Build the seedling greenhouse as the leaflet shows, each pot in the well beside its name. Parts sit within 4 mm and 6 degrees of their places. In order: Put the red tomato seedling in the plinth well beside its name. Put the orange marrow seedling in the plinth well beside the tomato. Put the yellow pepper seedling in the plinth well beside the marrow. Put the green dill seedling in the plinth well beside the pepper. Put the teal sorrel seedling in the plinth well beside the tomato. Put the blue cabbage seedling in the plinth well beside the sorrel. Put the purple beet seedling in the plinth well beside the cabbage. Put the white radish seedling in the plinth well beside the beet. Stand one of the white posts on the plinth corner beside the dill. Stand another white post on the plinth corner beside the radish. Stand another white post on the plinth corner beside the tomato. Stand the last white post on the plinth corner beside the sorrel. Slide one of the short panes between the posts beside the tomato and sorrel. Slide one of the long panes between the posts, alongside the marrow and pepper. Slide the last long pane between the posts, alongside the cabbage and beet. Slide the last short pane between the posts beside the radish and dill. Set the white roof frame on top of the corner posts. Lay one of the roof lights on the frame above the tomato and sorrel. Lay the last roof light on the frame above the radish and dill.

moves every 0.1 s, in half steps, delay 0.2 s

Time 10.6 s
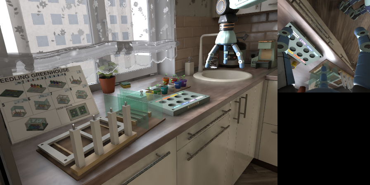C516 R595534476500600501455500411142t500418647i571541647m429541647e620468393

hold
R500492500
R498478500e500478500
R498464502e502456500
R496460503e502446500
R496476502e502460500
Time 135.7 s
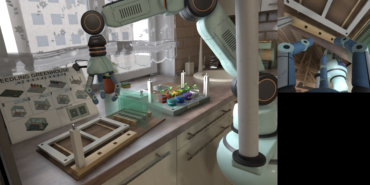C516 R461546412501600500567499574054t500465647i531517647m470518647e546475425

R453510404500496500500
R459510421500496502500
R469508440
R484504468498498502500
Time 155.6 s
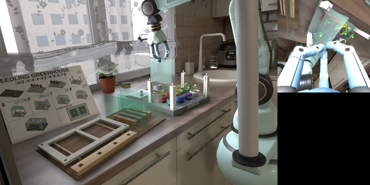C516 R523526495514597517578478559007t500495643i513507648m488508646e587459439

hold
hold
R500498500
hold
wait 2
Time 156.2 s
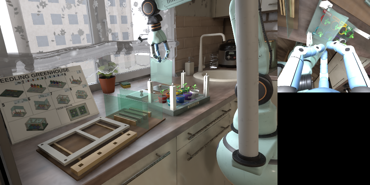C516 R523526495514597517578478559007t500495643i513507648m488508646e587459439

R500504500
R500508500
R500510500
R500510500
hold
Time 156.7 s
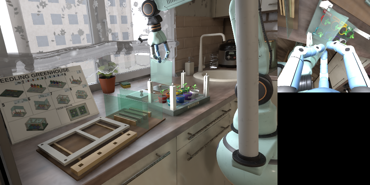C516 R523527495514597517578478559007t500495643i513507648m488508646e587459439

R500502500
hold
hold
R498510500500500498500
R494520501500500496500
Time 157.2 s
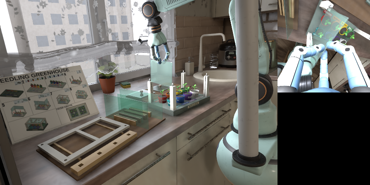C516 R523529495514597517578478559007t500495643i513507648m488508646e587459439

R492526501498500496500
R494526501498500496500
R498536502
R500548500
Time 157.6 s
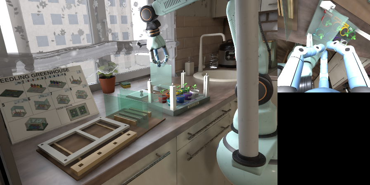C516 R522533495517597517577476559007t500495643i513507648m488508646e584459441

R500556500
R500558500
R500558500
R500556498
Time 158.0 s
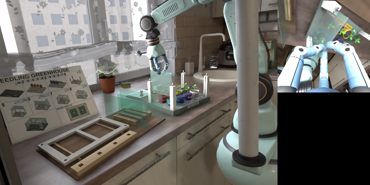C516 R521544496518597517577476559007t500495643i513507648m488508646e582460442

R502548498
R502538500
R500528500
R500520500
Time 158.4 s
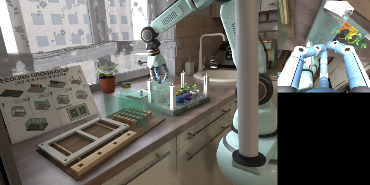C516 R521555496518597517577476559007t500495643i513507648m488508646e579461444

R500512500
hold
Rt500501503i496497498m503497500
R500502500t500506501i494496497m505495500
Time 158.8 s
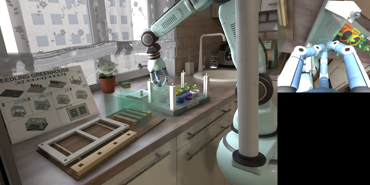C516 R521559496518597517577476559007t500495643i513508648m488508646e577462445

Rt500506500i495496498m504495500
Rt500502498i499497499m501497499
R500500500t500498497i502498500m498499498
R500486500t500496498i504499500m496500498
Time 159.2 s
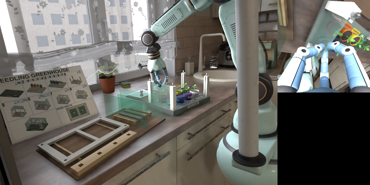C516 R521559496518597517577476559007t500496646i512510648m489510649e577462445

R498468500t500495499i505501500m494501499
R487454494498496502500t500490501i506502499m493502500
R469452488494492503500t500490502i503501499m496501500
R442476477487488508500m499500500
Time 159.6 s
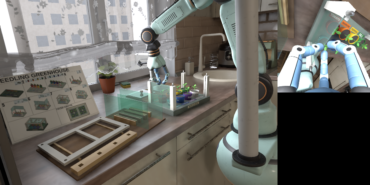C516 R521554495517597517577476559015t500490644i516510648m485510647e578461444

R419504468484482512500
R410520463482480514500t500498501
R412526463484480516500
R431526472486484514500
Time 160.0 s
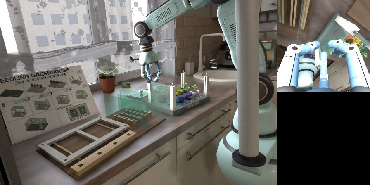C516 R507551489509599509571487569024t500481646i518510647m483510647e575462445

R450520478491488511500
R473512489495494507500
R490504497498498504500
Ri499500500
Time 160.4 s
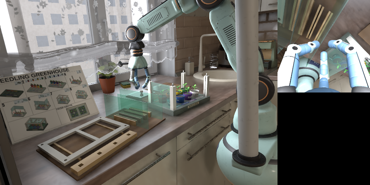C516 R493555483501600501563499577024t500480646i518510647m483510647e567466447

hold
R502504500
R504520500
R504538500
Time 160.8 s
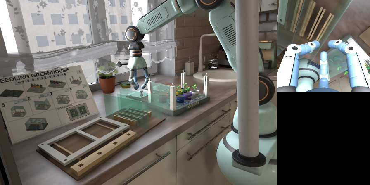C516 R493556483500600500563500578024t500480646i517510647m483510647e567466448

R504542500
R502534500
R500518500
hold
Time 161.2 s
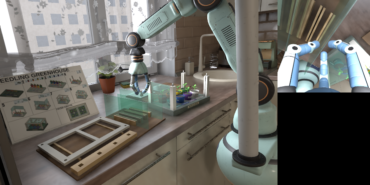C516 R493563483500600500563500578024t500480646i517510647m483510647e565467449

hold
hold
Rt500514499i493496500m507496500
hold
Rt500513498m506496500
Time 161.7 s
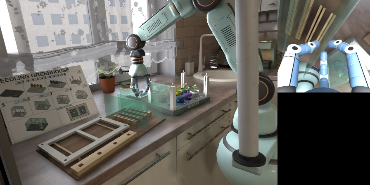C516 R493565483500600500563500578023t500481646i517510647m483510647e565467449

Rt500507498i497498499
Rt500509496i496496498m504496499
Rt500511495i495494497m505494498
Rt500514493i494492496m507493496
Rt500515492i493491495m507491495
Rt500515491i492489494m508490494
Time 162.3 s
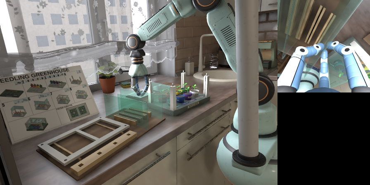C516 R493565483500600500563500578006t500494646i511508647m489508648e565467449

Rt500515490i491488493m507489493
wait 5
R502498502
hold
hold
R502480500
R502460500
R502444500
R502438502500498500500
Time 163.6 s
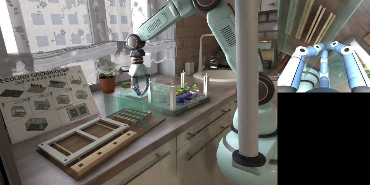C516 R493563483500600500563500578005t500494646i510507647m490507646e565467449

R505422509500492500500
R512406518500488500500t500503498i505499501m497499502
R518398520500486500500t500505498i508498503m494498504
R518396520500484500500t500508496i511497503m493496504
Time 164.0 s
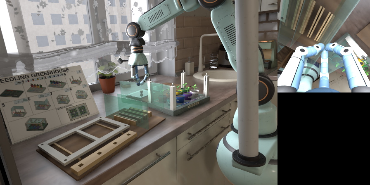C516 R494549484499600500561500579002t500493646i506507645m492507645e569465447

R519400522502484500500t500511495i512494503m492494503
R523402529502480500500t500512493i508493501m495493500
R530416536502474500500t500514492i502492499m498492497
R537432545502468500500
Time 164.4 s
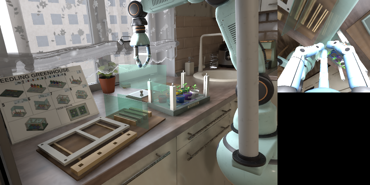C516 R498527489498600501552500586010t500493646i515507649m487507649e574463446

R541458547502464500500
R542478549502464500500
R544490550504464500500t500503499m505497498
R543496547504464500500t500504497m508496496
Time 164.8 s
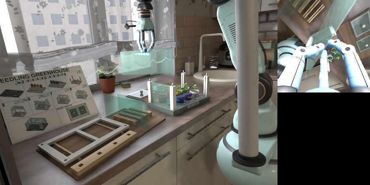C516 R506512498497600502531499595011t500494646i517507649m486508648e577462447

R543500547504464500500t500506496m510494495
R542500549504464500500t500509494i499495499m510490494
R542500549504464500500t500511493i497497498m508487493
R542500549504464500500t500513493i496497498m505486494
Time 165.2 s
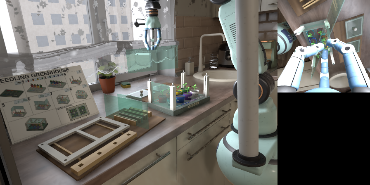C516 R515511509496600503503497600010t500492646i518504649m491509647e580462448

R543500547504464500500
R543500547506464501500
R543500547506464501500
R543504547504464498500
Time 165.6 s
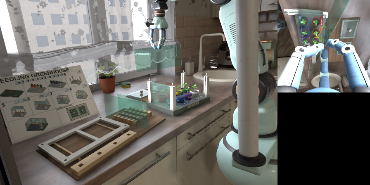C516 R524511519494600505476494597008t500493646i517506649m492507646e582462451

R544518550504464498500
R541530547506466499500
R530540532504476500500
R518544518502486500500
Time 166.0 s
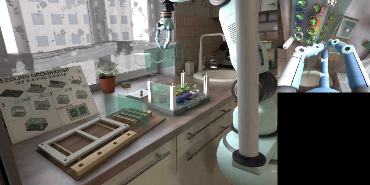C516 R534513530492600506450491586008t500493646i516506649m492507646e584463454

R507530507502492498500
R502510502
hold
hold
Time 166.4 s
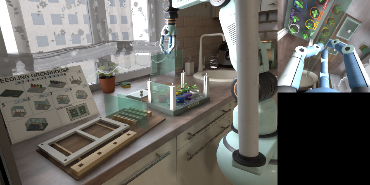C516 R538521535492599507439490579008t500493646i516506649m492507646e585463455

R500500500498502502500
R498502502496504503500
R500502502495506505500
R500502502495504505500
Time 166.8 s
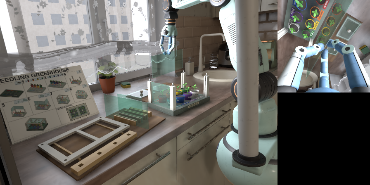C516 R538521535491599507440490579008t500493646i516506649m492507646e585463455

R500506500494504503500
R500512500496504502500
R500514502498502502500
R500514500
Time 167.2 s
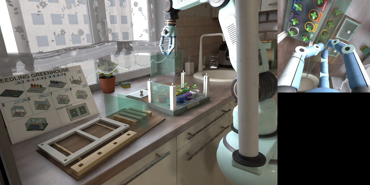C516 R538522535489599503443491581008t500493646i516506649m492507646e584463457

R500510500
R500506500
hold
hold
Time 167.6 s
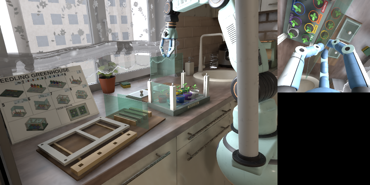C516 R538525536488599502443492582008t500493646i516506649m492507646e584464458

hold
R500502498
R500506496
hold
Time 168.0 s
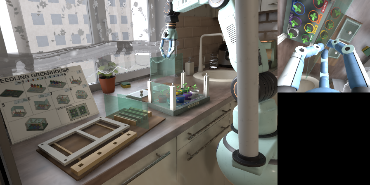C516 R538525536488599502443492582008t500493646i516506649m492507646e584464458

hold
hold
R500502500
R500506500
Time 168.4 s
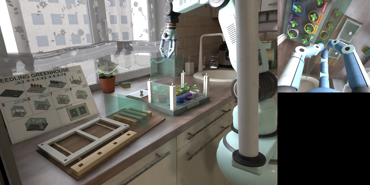C516 R538526535488599502443491582008t500493646i516506649m492507646e584463457

R500508500
R500508500
hold
hold
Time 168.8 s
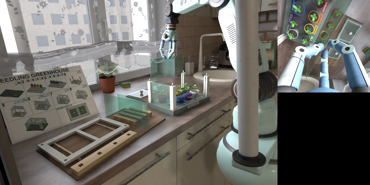C516 R538527535488599502443492582008t500493646i516506649m492507646e584463457

R500500500
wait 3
R498510500
R498520500500500498500
R498524500
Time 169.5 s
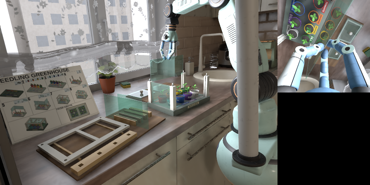C516 R538528535488599502443492582008t500493646i516506649m492507646e584464457

R498526500
R500538500
R500548500
R500554500
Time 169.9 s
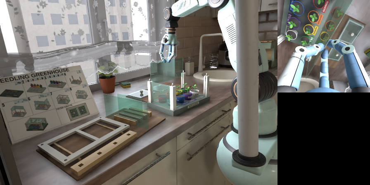C516 R537533535489599502443492582008t500493646i516506649m492507646e584464458

R500558500
R500558500
R502556498
R502546498
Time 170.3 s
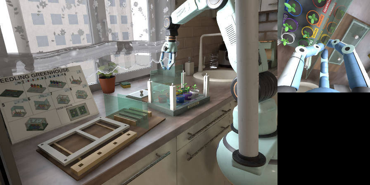C516 R537545536489599502443492582008t500493646i516506649m492507646e583465459

R500536500
R500526500
R500520500
R500512500
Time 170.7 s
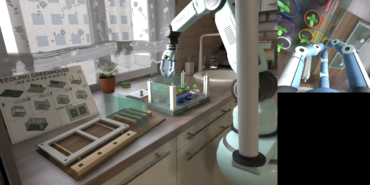C516 R537555536489599502443492582008t500493646i516506649m492507646e582466462

hold
Rt500505498m496499501
Rt500508497m494498502
Rt500507497i498496498m496499501
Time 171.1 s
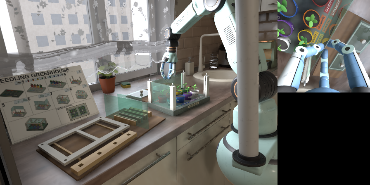C516 R537558536489599502443492582007t500493646i516506649m492507646e581466462

Rt500502499i499498500m500498500
R502500500t500498500i501500500m501499499
R502484500t500496500i503500500m499500499
R498466498500500498500t500495500i505502499m497501499
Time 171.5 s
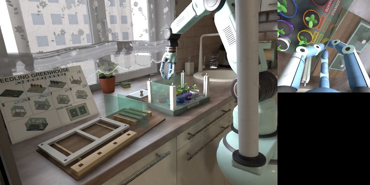C516 R537558535489599502443492582010t500493646i516507649m490509647e581466462

R488448486498506498500t500489500i505504499m491503500
R473444471498514498500t500491500i501503498m494502500
R456458450498524498500i498501498
R444476433496534498500t500498500i497500499m499500500
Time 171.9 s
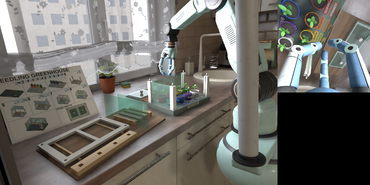C516 R536550533490599502446493584022t500484646i521510648m485510646e582465460

R435486424494538497500
R435490424494538497500
R436494428496536500500
R434496426496538500500
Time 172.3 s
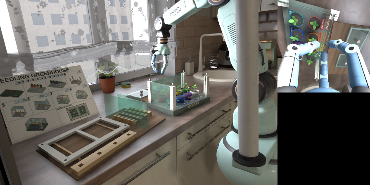C516 R523544519492600502468496595024t500480646i518510647m483510646e581463453

R435502424496538498500
R435508424496538498500
R436514426496538498500
R434516426496538500500
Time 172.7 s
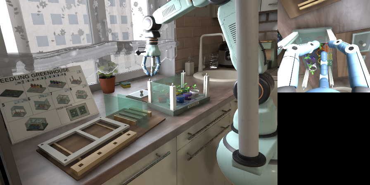C516 R510544502495600502496498600024t500480646i518510647m483510646e579462449

R434518426496538500500
R436518426498538498500
R437518424498538498500
R436520426498538498500
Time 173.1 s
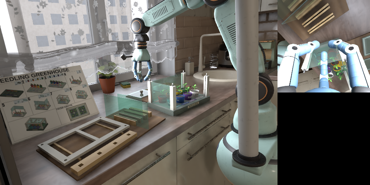C516 R495548486497600501525500597024t500480646i518510647m483510646e573464447

R436522426498538498500
R438524428498536498500
R447522437498530500500
R461518455498524500500
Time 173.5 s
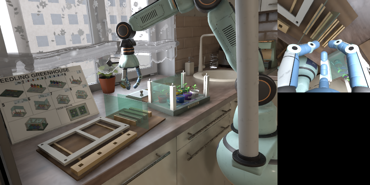C516 R482552469500600501551499586024t500480646i518510647m483510646e563467444

R479510475
R495504493
hold
hold
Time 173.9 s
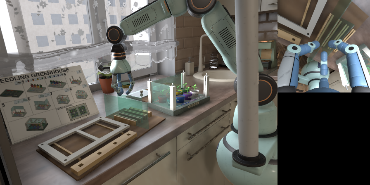C516 R475555461501600500563499578024t500480646i518510647m483510646e556471443

R504520500500502500500
R506540501
R506542501
R502534500
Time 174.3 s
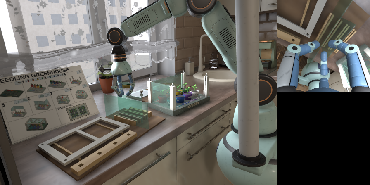C516 R475558461500600500563500577024t500480646i518510647m483510646e556471443

R500520500
hold
hold
hold
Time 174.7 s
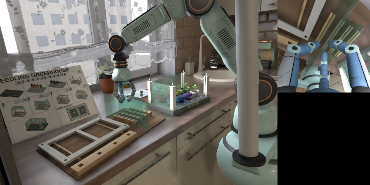C516 R476564461500600500563500577024t500480646i518510647m483510646e554472443

Rt500514499i492496500m506495501
hold
Rt500513498m506496500
Rt500507498m504498499
Rt500509497i497497499m505497498
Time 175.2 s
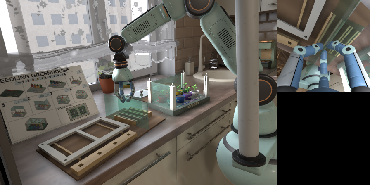C516 R476564461500600500563500577009t500491646i512508647m487507648e554472443

Rt500512495i496495498m506495497
Rt500514493i495493497m507493496
Rt500515492i495492496m507491495
R502500502t500516490i494490494m507489494
Ri494489493m507488493
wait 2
R502480502
R502458502
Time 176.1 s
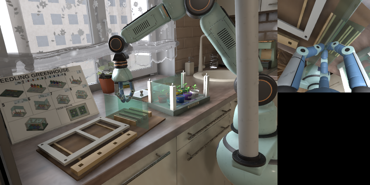C516 R475565461500600500563500577005t500494646i511507646m490507646e554472443

R502440502t500502498i500498501m500498500
R504430502500496500500t500504497i500497501m499497500
R513414506500492500500t500506495i499495501m499495500
R525400511500490500500t500509494i499493500m499493500
